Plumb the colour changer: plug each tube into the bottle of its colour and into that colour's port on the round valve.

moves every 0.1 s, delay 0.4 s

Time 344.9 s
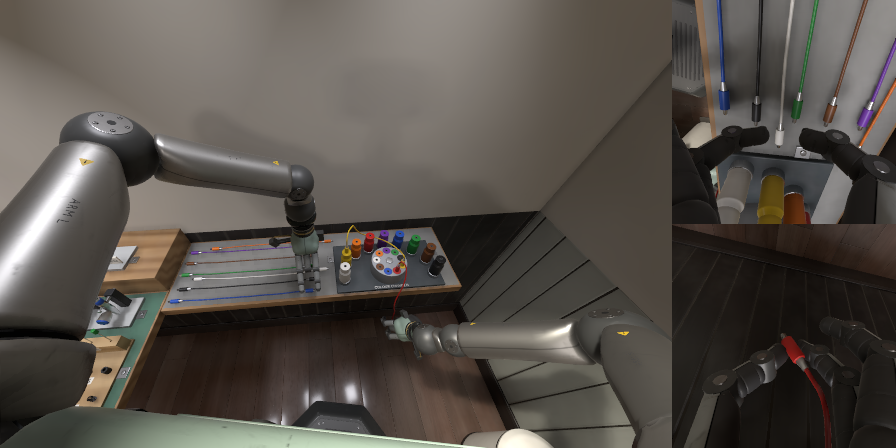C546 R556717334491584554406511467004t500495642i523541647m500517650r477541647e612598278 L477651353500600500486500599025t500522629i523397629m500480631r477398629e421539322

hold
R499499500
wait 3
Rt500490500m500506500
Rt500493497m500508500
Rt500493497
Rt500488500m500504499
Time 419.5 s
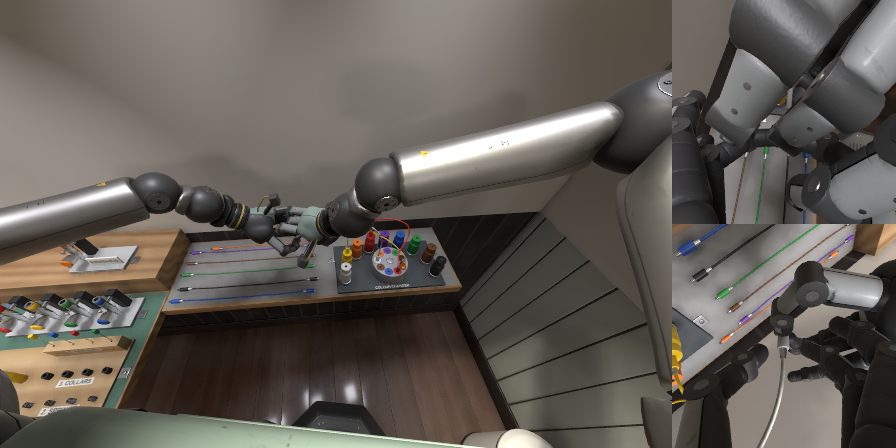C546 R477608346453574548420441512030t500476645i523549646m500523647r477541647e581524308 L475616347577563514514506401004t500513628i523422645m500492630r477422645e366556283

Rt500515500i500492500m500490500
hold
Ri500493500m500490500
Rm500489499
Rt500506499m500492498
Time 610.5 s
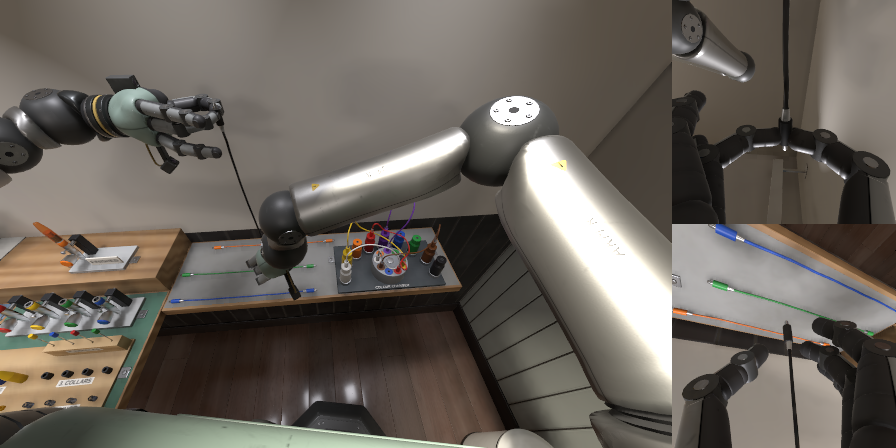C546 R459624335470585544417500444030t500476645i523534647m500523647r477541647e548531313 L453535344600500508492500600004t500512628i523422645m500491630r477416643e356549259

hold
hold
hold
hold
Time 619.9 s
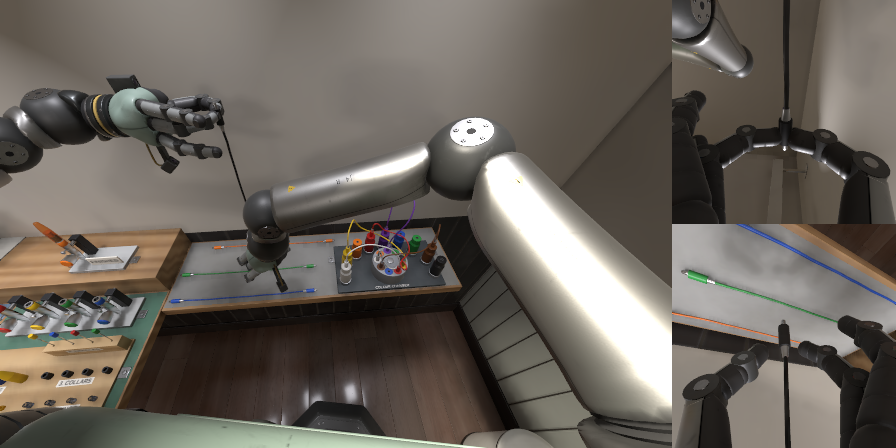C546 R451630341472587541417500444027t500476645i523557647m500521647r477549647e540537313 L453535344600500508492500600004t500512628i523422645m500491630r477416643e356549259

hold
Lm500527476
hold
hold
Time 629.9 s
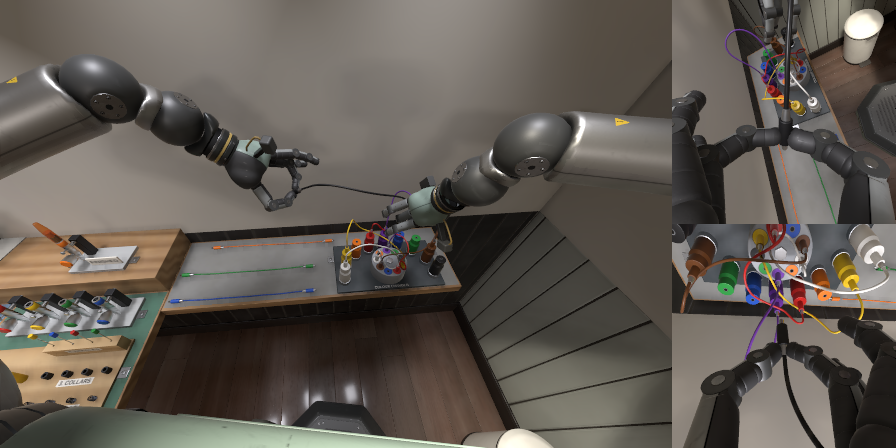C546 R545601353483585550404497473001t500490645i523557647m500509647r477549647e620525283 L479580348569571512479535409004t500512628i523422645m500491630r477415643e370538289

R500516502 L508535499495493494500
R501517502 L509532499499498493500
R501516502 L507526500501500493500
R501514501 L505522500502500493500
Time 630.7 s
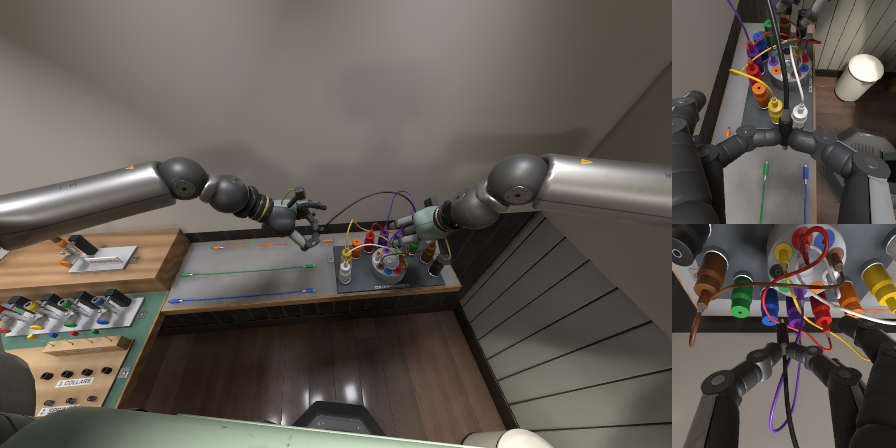C546 R551617356485584551403497475001t500490645i523557647m500509647r477549647e624535282 L488613348575565514511508401004t500512628i523422645m500491630r477415642e373554294

hold
hold
R499499499
L499499499500500499500
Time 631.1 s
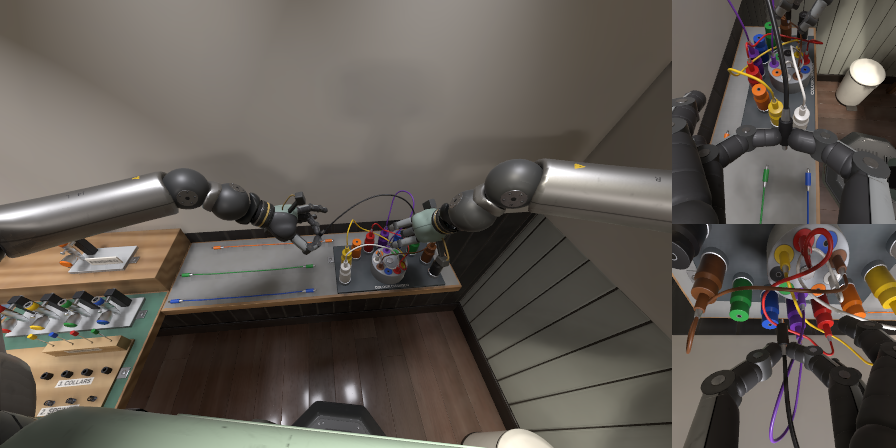C546 R551619356485584552403497475001t500490645i523557647m500509647r477549647e624536283 L488615348576563514511509401004t500512628i523422645m500491630r477415642e372557293

hold
hold
hold
R500499499
hold
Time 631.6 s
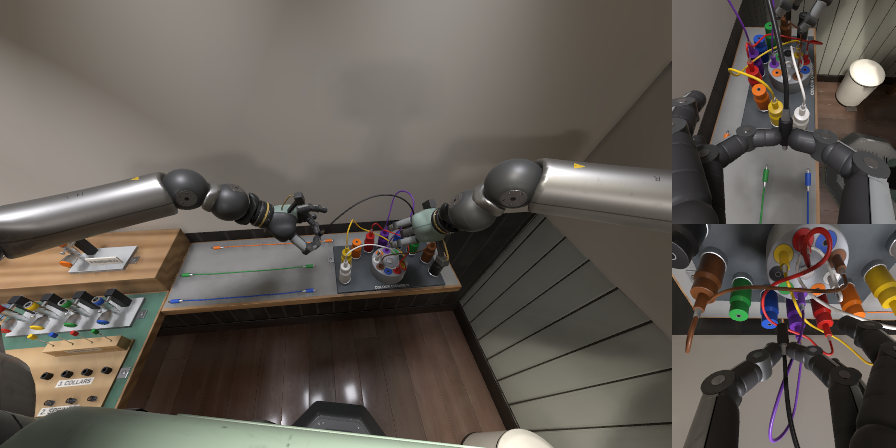C546 R551619356484584552403497475001t500490645i523557647m500509647r477549647e624536283 L488615348577563514512509401004t500512628i523422645m500491630r477415642e372557293

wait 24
R500506499
R500514499
R500517499
R501517498
R501517499
R501517499e498508504
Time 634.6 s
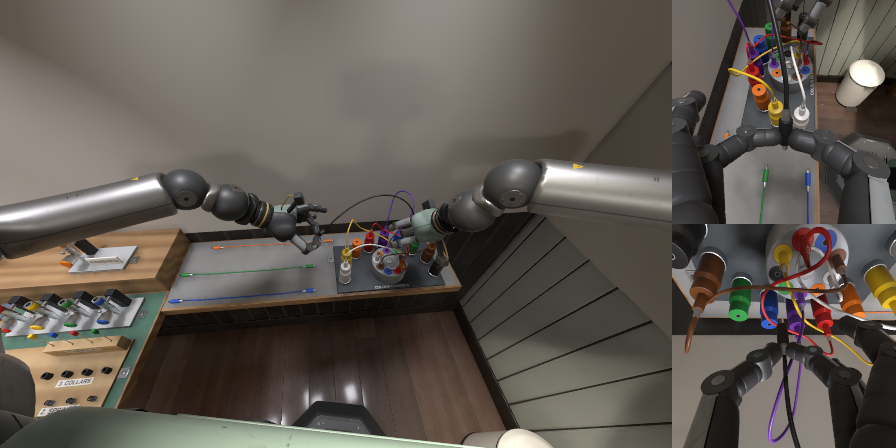C546 R551620357485584552403497475001t500490645i523557647m500509647r477549647e624537283 L488615348577563514512509401004t500512628i523422645m500491630r477414642e372557293

R500515498e497504504
R500513498e497506504 Le502497502
R499508499
hold
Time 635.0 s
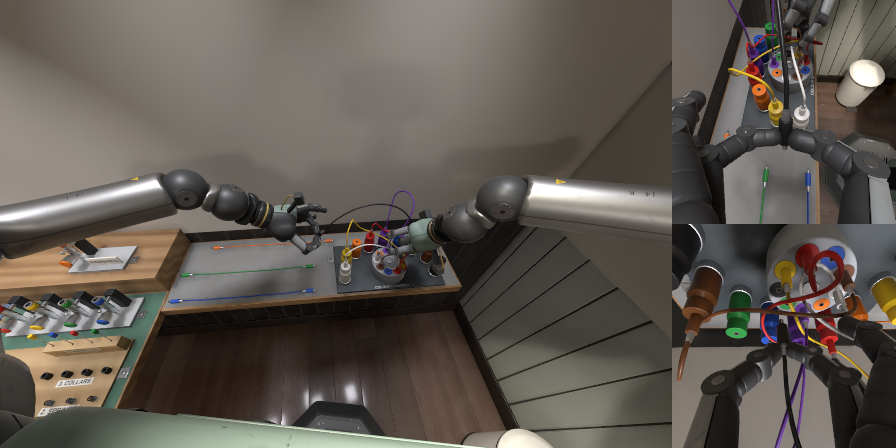C546 R551628357485584551403497475001t500490645i523557647m500509647r477549647e624541284 L488615348577563514512509401004t500512628i523422645m500491630r477414642e372557293

hold
hold
R500500499
hold
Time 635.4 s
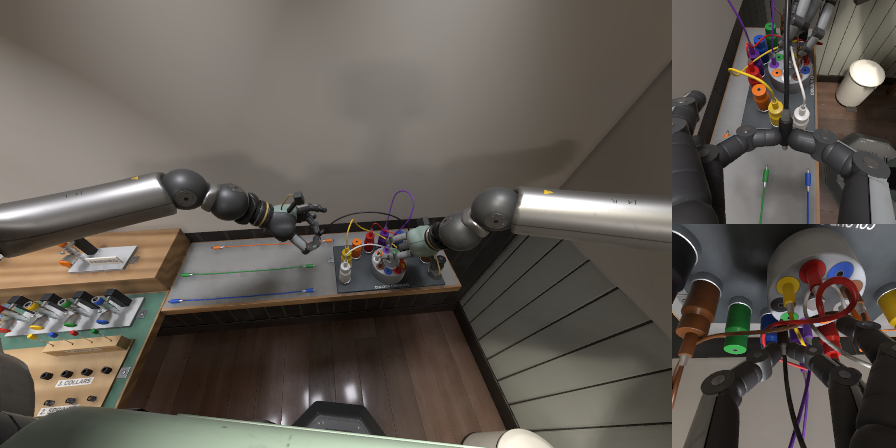C546 R551633357484584551403497475001t500490645i523556647m500509647r477549647e623543285 L488615348577563514511509401004t500512628i523422645m500491630r477414642e372556293

hold
hold
hold
hold
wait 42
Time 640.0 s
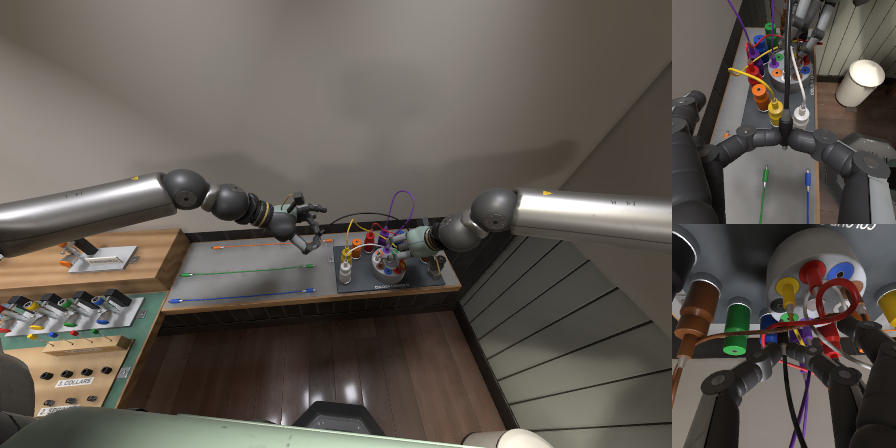C546 R551633357484584551403497475001t500490645i523557647m500509647r477549647e623543285 L488615348577563514511509401004t500512628i523422645m500491630r477413642e372556293

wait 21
R499504500499500500500
R499510500
R499511500
R499509499
R500507499
R500506499
R500505499
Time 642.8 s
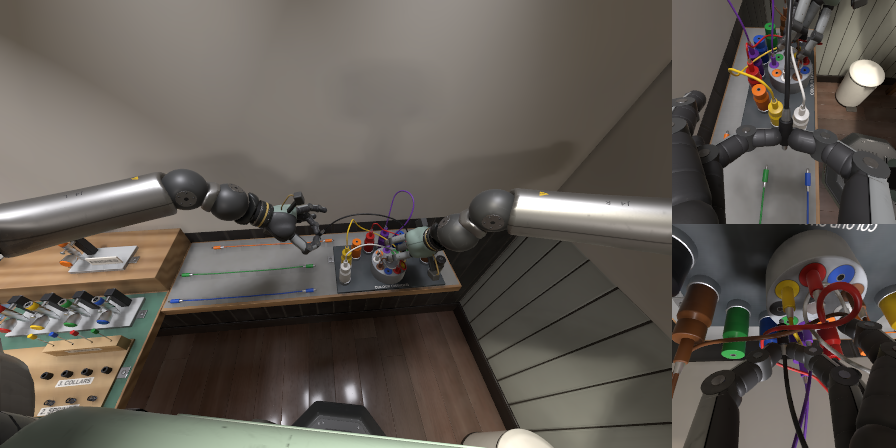C546 R551635357484585551403497475001t500490645i523557647m500509647r477549647e623545286 L488615348577563514511509401004t500512628i523422645m500491630r477413642e372556293

R500505499
R500505499
R500506499
Rt500501500m500495498
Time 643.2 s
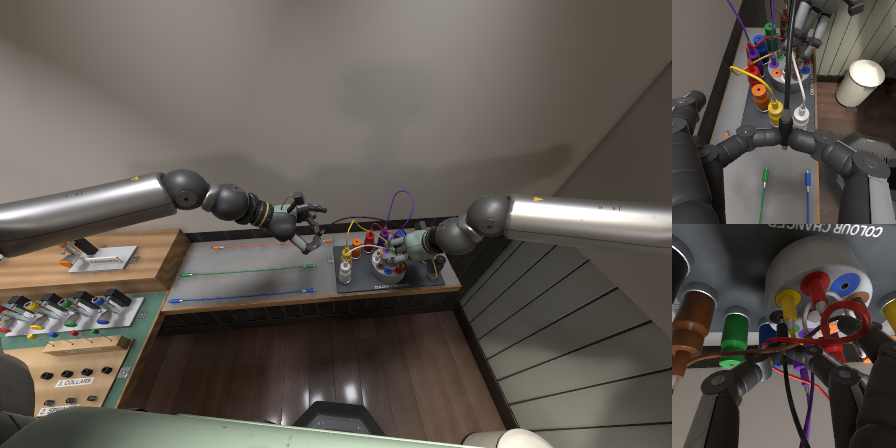C546 R551638357484585550403496475001t500490645i523557647m500509647r477549647e623546286 L488615349577563514511509401004t500512628i523422645m500491630r477413642e372556293

Rt500502500m500493496
Rm500491495
Rt500504499m500488494
Rt500506498m500486493
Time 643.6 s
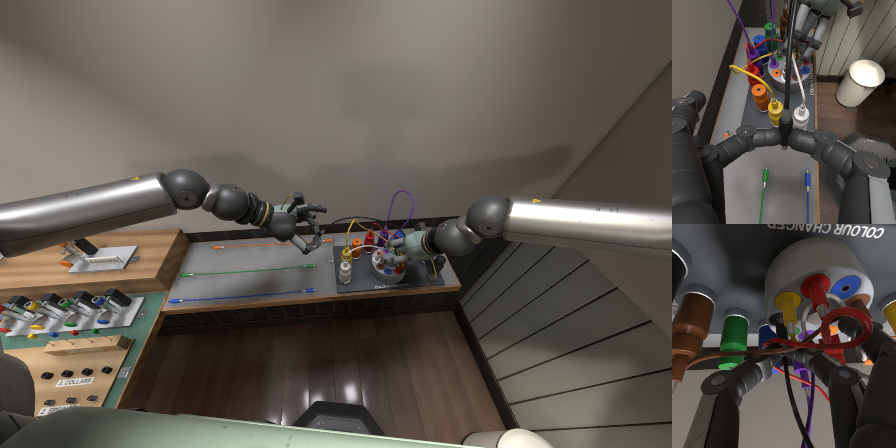C546 R551639357483585551403496475001t500490645i523557646m500509647r477549647e623547287 L488615349577563514511509401004t500512628i523422645m500491630r477413642e372556293

Rt500508497m500485493
hold
hold
hold
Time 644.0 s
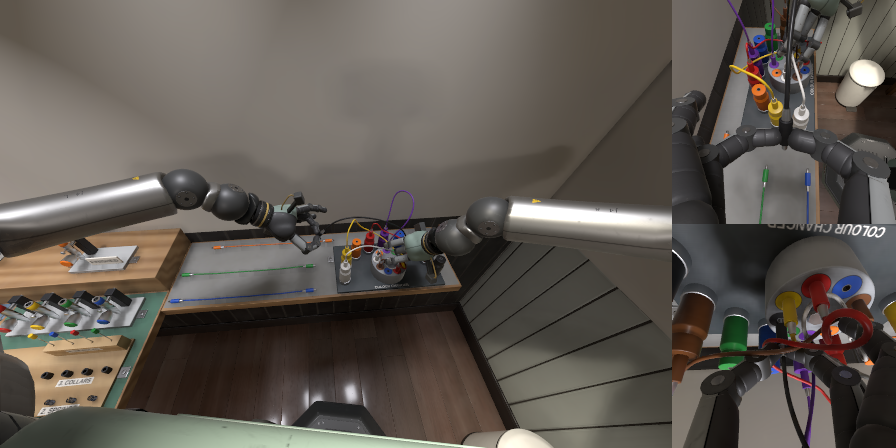C546 R551639357484585551403496475002t500488646i523558646m500508646r477549647e623547287 L488615349577563514511509401004t500512628i523422645m500491630r477413642e372556293

hold
hold
hold
hold
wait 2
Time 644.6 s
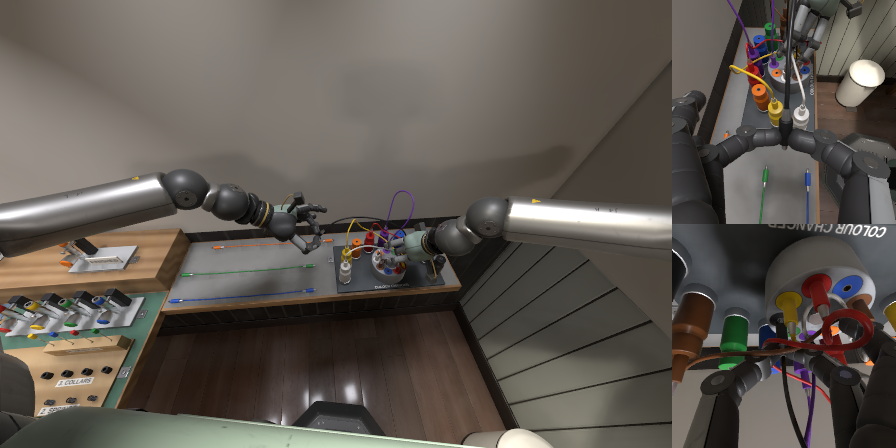C546 R551639357484585551403496475002t500489646i523558646m500508645r477549647e623547287 L488615349577563514511509401004t500512628i523422645m500491630r477413642e372556293

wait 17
R499502498
R499501498
hold
hold
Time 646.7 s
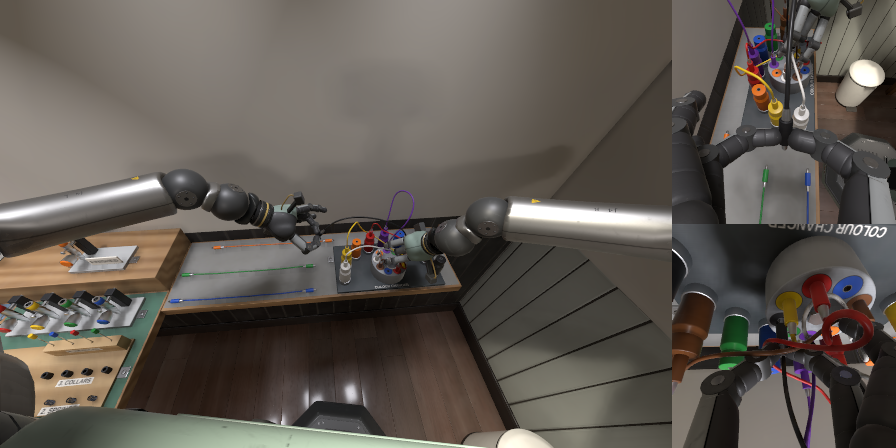C546 R551639357484585551403497475002t500489646i523558646m500508645r477549647e623547287 L488615349577563514511509401004t500512628i523422645m500491630r477413642e372556293

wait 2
Rt500506497i500541486m500495498r500543490
Rt500514493i500540487m500483492r500548486
R499500498t500521489i500528491m500473484r500533490
Rt500522488i500516494m500470482r500505498
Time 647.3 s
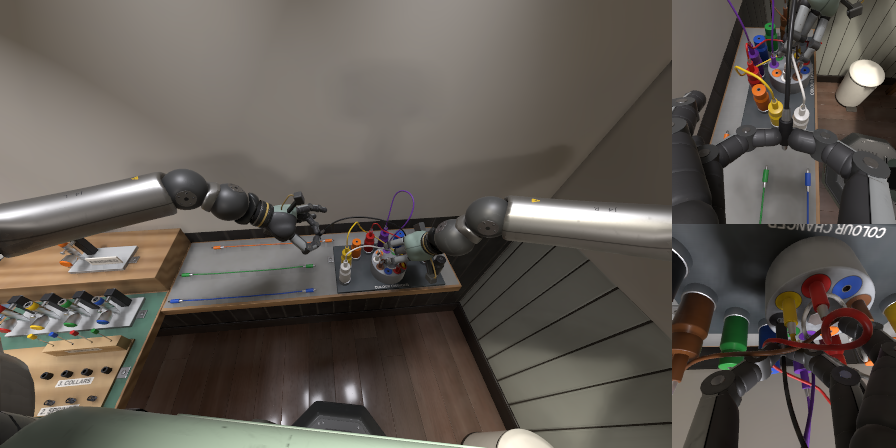C546 R551639357484585551403497475002t500489646i523558646m500508646r477549647e622547287 L488615349577563514511509401004t500512628i523422645m500491630r477413642e372556293

Ri500511495r500494504
Ri500510496r500493504
Ri500510496r500493504
Ri500505497r500498501
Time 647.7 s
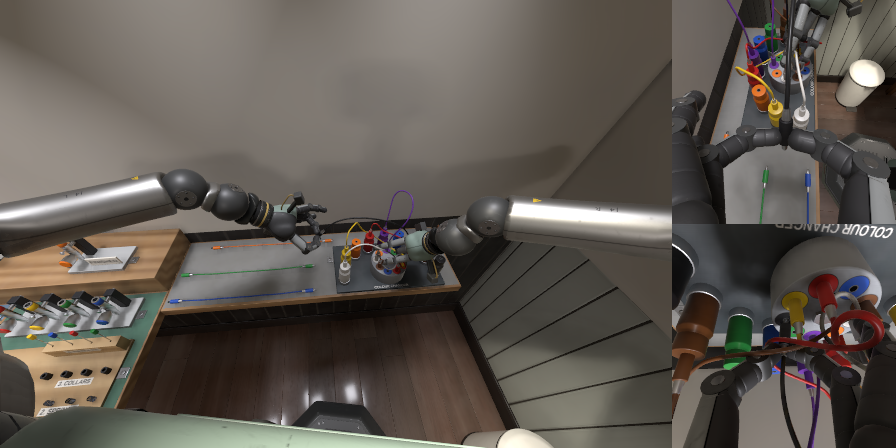C546 R551639357484585551403497475001t500490645i523571648m500509646r477591638e622547286 L488615348577563514511509401004t500512628i523422645m500491630r477413642e371556293

Ri500505497m500481491r500492504
Rr500491504
Rm500480490r500489505
R498501500t500518490m500478489r500490504
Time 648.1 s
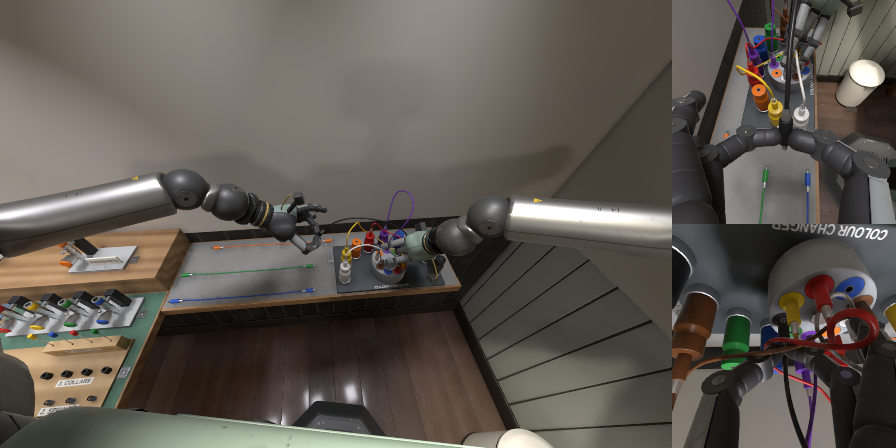C546 R551639357484585550403497475000t500491644i523568649m500509646r477584642e623547286 L488615348577563514511509401004t500512628i523422645m500491630r477413642e372556293

Rt500517491r500491503
Rm500477488
Rr500492502
Ri500506497m500483492r500492502
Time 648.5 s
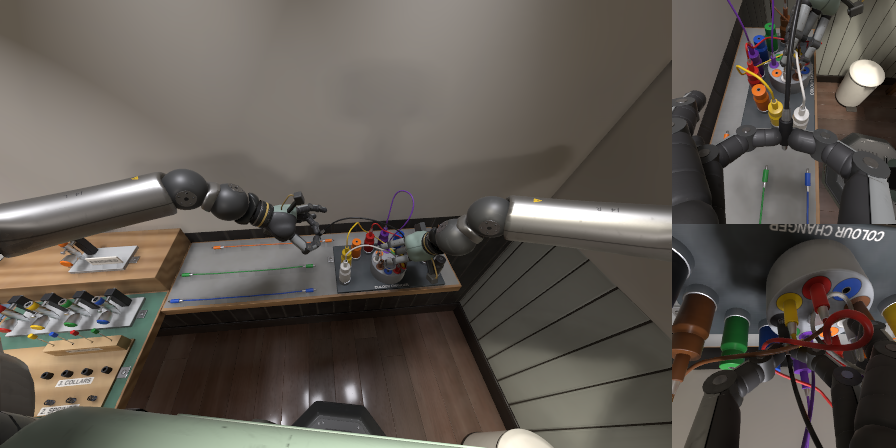C546 R551639357484585550403497474000t500493643i523566648m500511647r477579644e623547286 L488615349577563514511509401004t500512628i523422645m500491630r477413642e372556293

hold
hold
hold
hold
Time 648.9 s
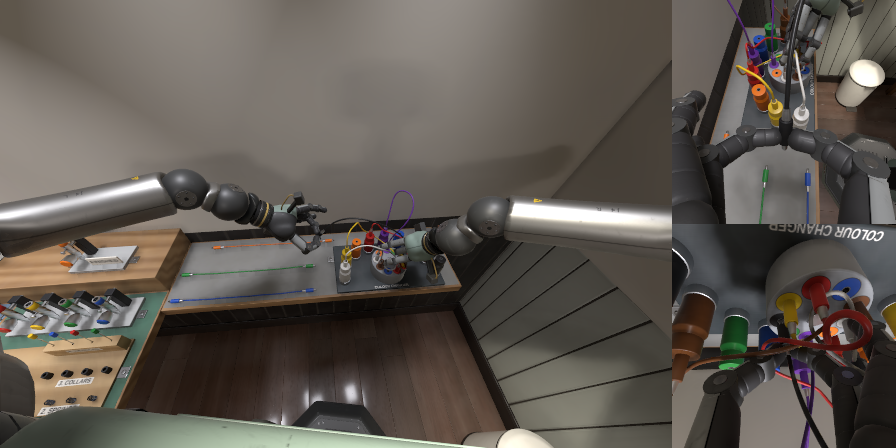C546 R551639357483585550403496474000t500493643i523566648m500511647r477574646e623547286 L488615349577563514511509401004t500512628i523422645m500491630r477413642e372556293

hold
hold
hold
hold
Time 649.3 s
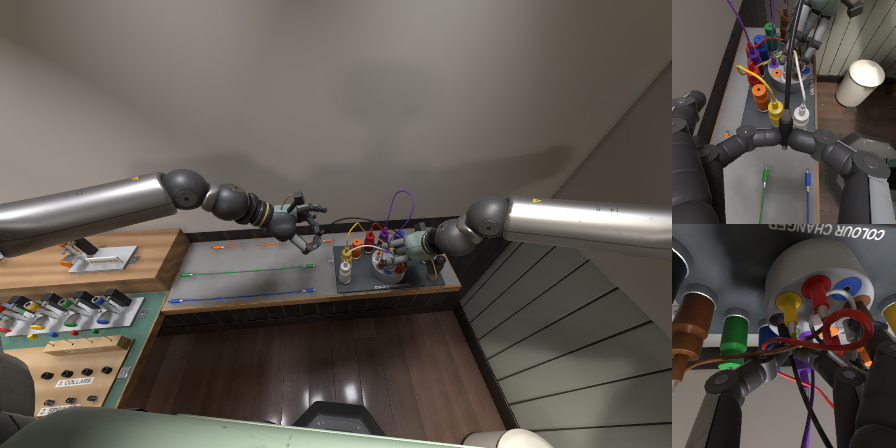C546 R551639357484585550403497474000t500495643i523566647m500513647r477571646e623547286 L488615349577563514511509401004t500512628i523422645m500491630r477413642e372556293

hold
hold
hold
hold
hold
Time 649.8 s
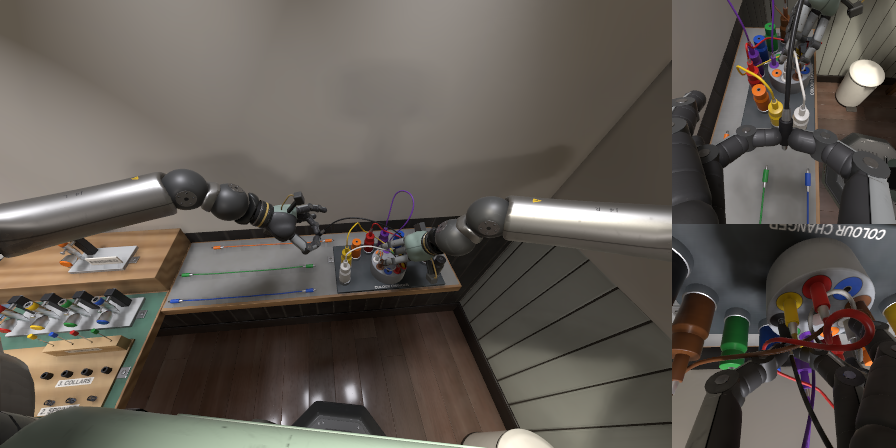C546 R551639357484585551403497475000t500496643i523567647m500514647r477567648e623547286 L488615349577563514511509401004t500512628i523422645m500491630r477413642e372556293

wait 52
Ri500497500r500499499
Ri500495500m500484494r500494501
Rr500494501
Rr500493501
Rm500483493r500494500
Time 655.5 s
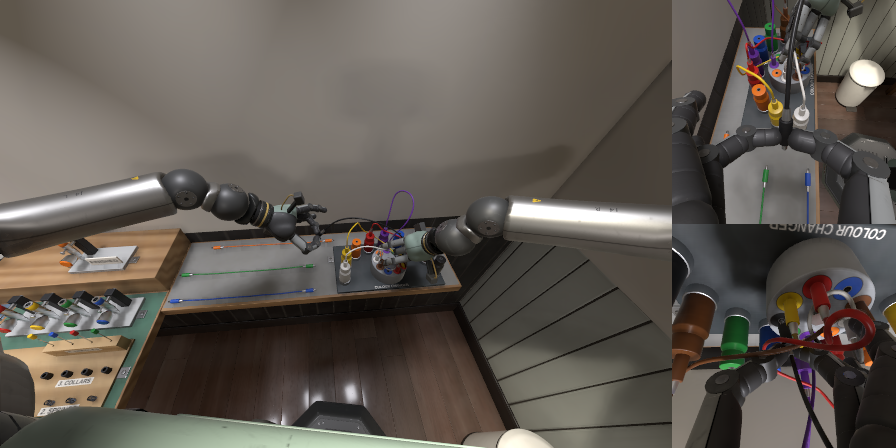C546 R551639357484585551403497475000t500496643i523567647m500514647r477567648e623547286 L488615349577563514511509401004t500512628i523422645m500491630r477413642e372556293

Rr500495500
Rr500495500
hold
hold
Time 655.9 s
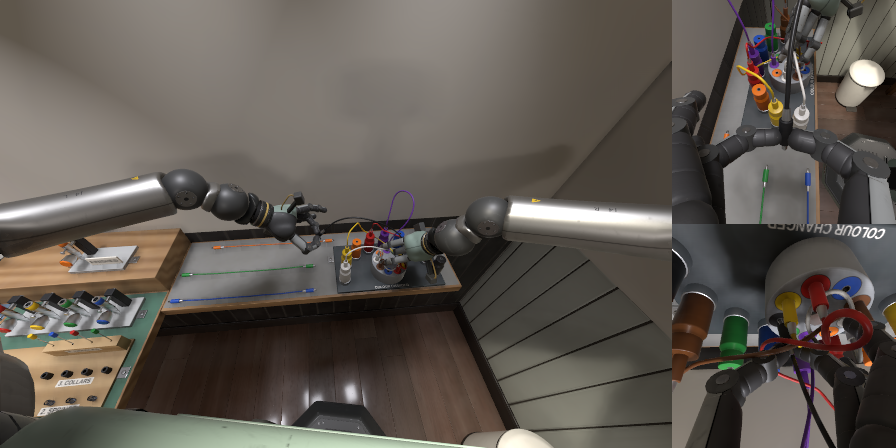C546 R551639357484585551403497475000t500496642i523562647m500514647r477562648e623547287 L488615348577563514511509401004t500512628i523422645m500491630r477413642e372556293

hold
hold
hold
hold
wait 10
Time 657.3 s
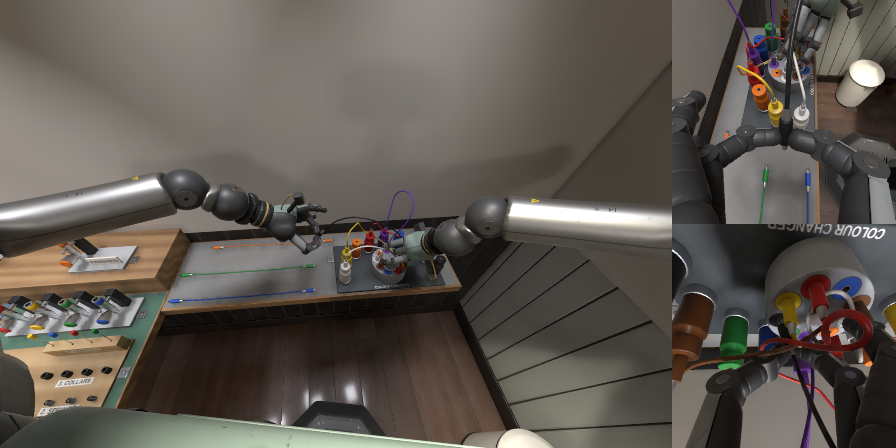C546 R551639357484585551403497475000t500497642i523562647m500515648r477554648e623547287 L488615348577563514511509401004t500512628i523422645m500491630r477413642e372556293

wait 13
R500500499500501501500
R502501500499501504500
R504501500498500508500
R505501501497500511500
R505501500497500511500
hold
R502501499499500502500
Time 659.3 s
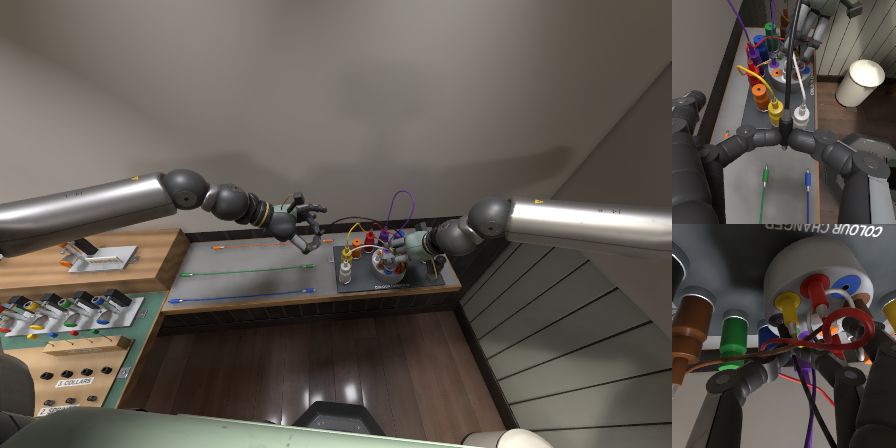C546 R551639357481585550403492476000t500497642i523561647m500515648r477554648e624547286 L488615348577563514511509401004t500512628i523422645m500491630r477413642e372556293

R500500499
hold
hold
hold
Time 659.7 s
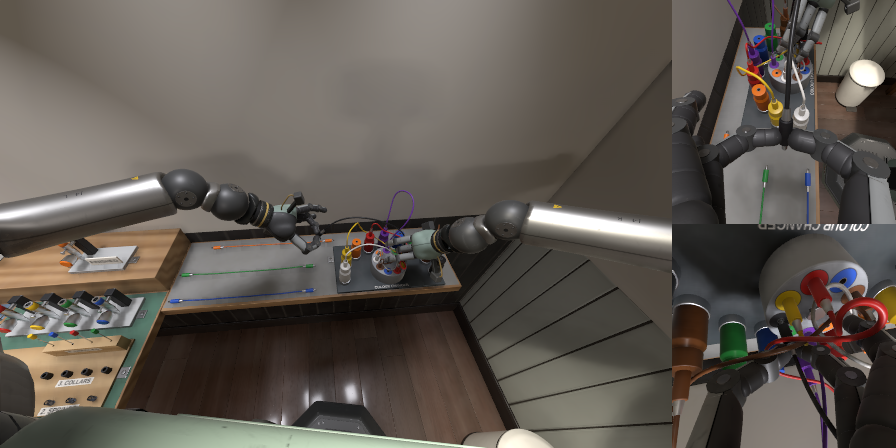C546 R552639358471583547405480476000t500498641i523562647m500516648r477554648e628550280 L488615348577563514511509401004t500512628i523422645m500491630r477413642e372556293

hold
hold
hold
hold
hold
